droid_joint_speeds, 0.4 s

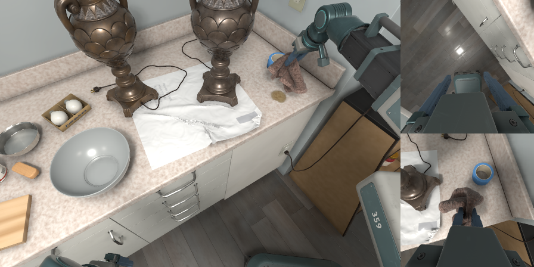R joints 74 62 62 0 -65 0, 227 -773 179, 11 -41 -90, -96 -29 1, 17. L joints -19 120 120 0 -90 19, 654 -44 156, 0 0 -100, 0 -100 0, 80. Torso joints 816. Camera 471 -76 703, 9 -56 -83, -99 -10 -4

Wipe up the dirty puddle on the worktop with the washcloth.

[0.00, 0.000, 0.000, 0.01, 0.00, -0.01, 0.88, 0.00, 0.000, 0.000, 0.00, 0.00, 0.00, 0.00, -0.025]
